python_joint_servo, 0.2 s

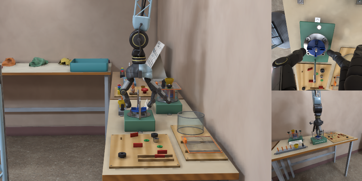R joints 14 74 1 113 4 -8 -3, 532 -105 97, 2 0 -100, 97 -26 2, 69, tips 0 -48 176, 30 123 158, 0 45 178, -30 125 157. Torso joints 909. Camera 5 -1648 484, 31 93 -20, 95 -31 0
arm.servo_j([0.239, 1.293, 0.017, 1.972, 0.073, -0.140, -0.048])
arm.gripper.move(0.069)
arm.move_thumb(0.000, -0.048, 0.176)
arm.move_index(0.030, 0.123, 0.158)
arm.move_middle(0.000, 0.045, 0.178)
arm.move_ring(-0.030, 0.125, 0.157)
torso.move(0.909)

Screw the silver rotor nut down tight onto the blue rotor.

arm.servo_j([0.305, 1.252, 0.004, 1.985, -0.049, -0.110, -0.152])
arm.gripper.move(0.049)
arm.move_thumb(0.000, -0.037, 0.176)
arm.move_index(0.030, 0.125, 0.157)
arm.move_middle(0.000, 0.034, 0.178)
arm.move_ring(-0.030, 0.124, 0.158)
